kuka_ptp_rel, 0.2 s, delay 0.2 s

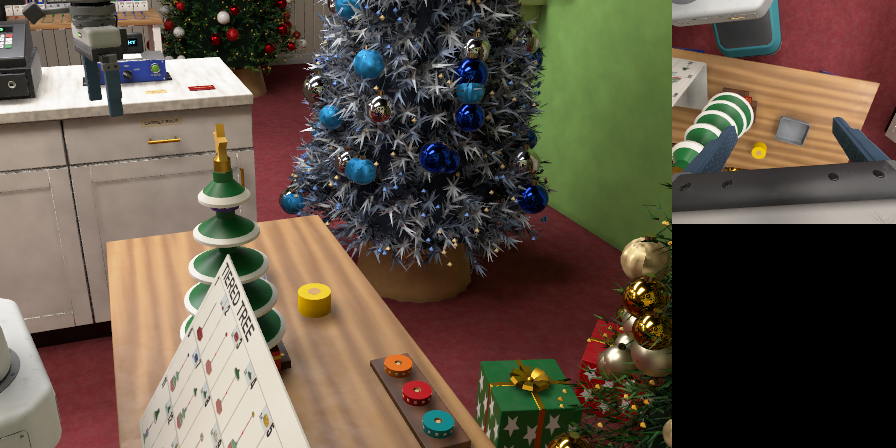R joints -37 -4 108 0 76 37, 364 228 1145, 0 0 -100, 0 100 0, 110. Torso joints 448. Camera 83 -911 1429, 49 77 -41, 84 -54 0

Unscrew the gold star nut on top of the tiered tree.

SET_torso({t1 18.4})
